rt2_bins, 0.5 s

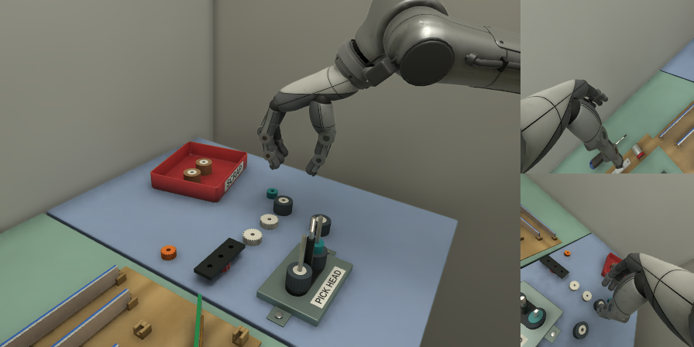R 604 -346 963, 0 1 -100, 95 31 1, 36, tips 14 25 134, 25 77 135, 7 77 135, -11 78 131. L 649 183 1101, 0 0 -100, -100 0 0, 104, tips 9 10 133, 25 -112 135, 6 -113 135, -11 -113 131. Base. Camera 302 77 1220, 58 -67 -48, -74 -67 5

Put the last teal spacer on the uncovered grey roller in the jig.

0 180 95 80 128 128 145 167 128 128 128 128 128 128 128 128 128 128 128 128 128 128 128 128 128 128 0 128 128 128 128 128 128 128 128 128 128 128 128 128 128 128
